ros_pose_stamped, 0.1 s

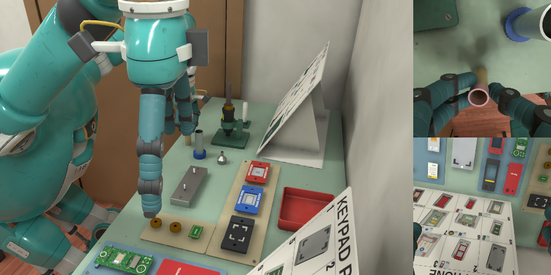R 491 -490 357, 0 0 -100, 0 100 0, 126, tips 0 -75 146, 12 74 147, -12 74 147. L 415 131 57, 1 1 -100, -39 -92 -1, 10, tips 0 14 145, 12 -13 146, -12 -14 146. Base. Camera 563 -793 552, -8 87 -49, 100 9 -1
right_pose: {position: {x: 0.4910, y: -0.4898, z: 0.3569}, orientation: {x: 0.000, y: 1.000, z: 0.000, w: 0.000}}
right_gripper: {position: 0.1261}
right_thumb: {thumb_x: 0.0000, thumb_y: -0.0749, thumb_z: 0.1456}
right_index: {index_x: 0.0115, index_y: 0.0737, index_z: 0.1467}
right_middle: {middle_x: -0.0115, middle_y: 0.0736, middle_z: 0.1467}
left_pose: {position: {x: 0.4148, y: 0.1305, z: 0.0574}, orientation: {x: -0.980, y: 0.201, z: -0.002, w: 0.003}}
left_gripper: {position: 0.0102}
left_thumb: {thumb_x: 0.0000, thumb_y: 0.0138, thumb_z: 0.1449}
left_index: {index_x: 0.0115, index_y: -0.0134, index_z: 0.1460}
left_middle: {middle_x: -0.0115, middle_y: -0.0135, middle_z: 0.1461}
base: {forward: 0.0000, left: 0.0000, turn_left: 0.000}

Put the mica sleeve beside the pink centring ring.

right_pose: {position: {x: 0.4911, y: -0.4897, z: 0.3569}, orientation: {x: 0.000, y: 1.000, z: 0.000, w: 0.000}}
left_pose: {position: {x: 0.4149, y: 0.1305, z: 0.0568}, orientation: {x: -0.979, y: 0.205, z: -0.002, w: 0.003}}
left_gripper: {position: 0.0141}
left_thumb: {thumb_x: 0.0000, thumb_y: 0.0163, thumb_z: 0.1448}
left_index: {index_x: 0.0115, index_y: -0.0160, index_z: 0.1460}
left_middle: {middle_x: -0.0115, middle_y: -0.0161, middle_z: 0.1461}
base: {forward: -0.0001, left: 0.0001, turn_left: 0.000}
